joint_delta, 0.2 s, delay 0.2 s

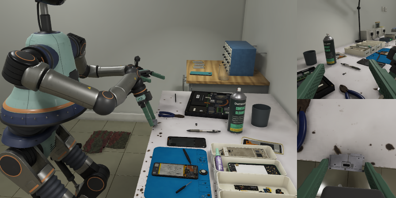R joints 61 -8 -80 79 37 -94 80, 445 106 22, 37 0 -93, 0 -100 0, 65. L joints -22 48 18 109 -45 43 -83, 443 295 167, 71 -71 0, -71 -71 0, 80. Torso joints 269. Camera 588 -1067 563, -13 93 -35, 99 13 -1

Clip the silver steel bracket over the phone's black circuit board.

R533564532571540466482495 L500499499499500501499500 T501
